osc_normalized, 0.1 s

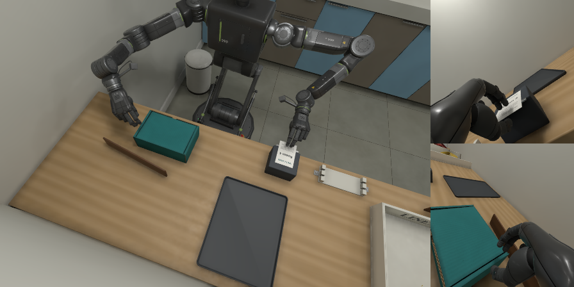R 651 -202 987, -3 30 -95, 76 62 17, 35, tips 16 21 124, 23 71 125, 6 70 125, -10 40 66, -22 39 59. L 450 427 934, 71 5 -71, -70 -5 -71, 24, tips 15 -27 124, 24 -66 125, 6 -66 125, -10 -41 66, -21 -39 60. Base. Camera 1041 267 1772, -47 -14 -87, -39 92 7

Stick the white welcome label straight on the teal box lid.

[0.000, 0.000, 0.000, 0.000, 0.000, 0.000, 0.42, -0.003, 0.009, 0.000, 0.000, -0.008, 0.000, 0.000, -0.009, 0.000, 0.000, 0.000, 0.000, 0.000, 0.000, 0.000, 0.004, 0.002, -0.001, 0.000, 0.000, 0.000, 0.51, 0.000, 0.000, 0.000, 0.000, 0.000, 0.000, 0.000, 0.000, 0.000, 0.000, 0.000, 0.000, 0.000, 0.000, 0.000, 0.000, 0.000, 0.000]
